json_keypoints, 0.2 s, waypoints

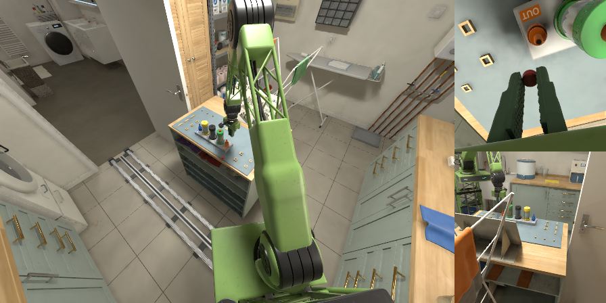R 808 45 977, 0 0 -100, 80 61 0, 17. Base. Head -8 50. Camera 16 184 1759, 64 -9 -77, -14 -99 0
{"arm": {"points": [807.9, 45.1, 1096.9, 793.4, 34.1, 976.9, 822.5, 56.2, 976.9]}, "base": [0.0, 0.0, 0.000], "head": [-0.139, 0.872]}

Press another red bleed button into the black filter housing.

{"arm": {"points": [839.8, 85.9, 1125.9, 831.9, 80.1, 1005.9, 847.9, 92.2, 1005.9]}, "base": [-0.1, -0.1, 0.000], "head": [-0.136, 0.872]}
